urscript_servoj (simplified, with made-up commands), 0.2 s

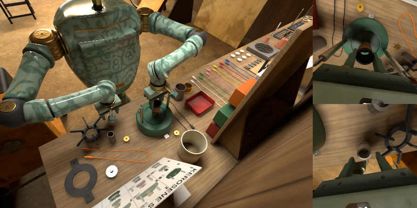R joints 86 41 -100 130 -126 99 59, 295 -139 73, -17 0 -99, 0 -100 0, 62. L joints 97 23 -93 105 -123 105 49, 425 53 154, 2 0 -100, 0 -100 0, 44. Torso joints 379. Base. Camera 782 -257 746, -47 41 -78, 60 80 6
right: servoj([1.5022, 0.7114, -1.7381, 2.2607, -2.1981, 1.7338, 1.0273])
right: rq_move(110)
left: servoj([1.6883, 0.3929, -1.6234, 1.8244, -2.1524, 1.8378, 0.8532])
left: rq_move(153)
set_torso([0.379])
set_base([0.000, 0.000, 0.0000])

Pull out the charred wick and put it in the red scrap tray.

right: servoj([1.5024, 0.7104, -1.7383, 2.2610, -2.1986, 1.7345, 1.0285])
left: servoj([1.7925, 0.4123, -1.5837, 1.8159, -2.0710, 1.9186, 0.7851])
left: rq_move(171)
set_base([0.000, 0.000, 0.0001])
